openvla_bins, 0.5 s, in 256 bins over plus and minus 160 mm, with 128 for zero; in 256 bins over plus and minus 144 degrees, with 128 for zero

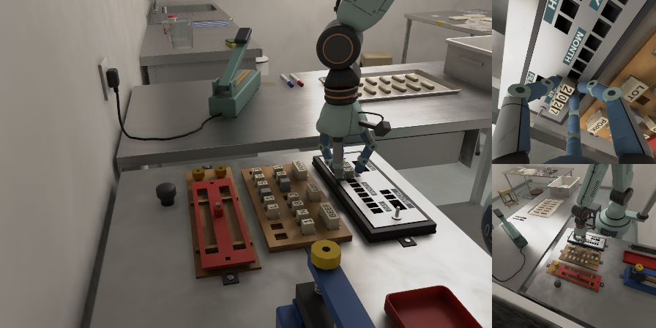R 193 12 803, 13 87 48, -98 18 -7, 27, tips 0 -34 147, 13 8 147, -13 8 146. Base. Camera 420, -3 -89 -46

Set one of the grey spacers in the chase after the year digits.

117 112 117 128 128 128 48 128 129 128 127 128 127 128 128 128 128 128 128
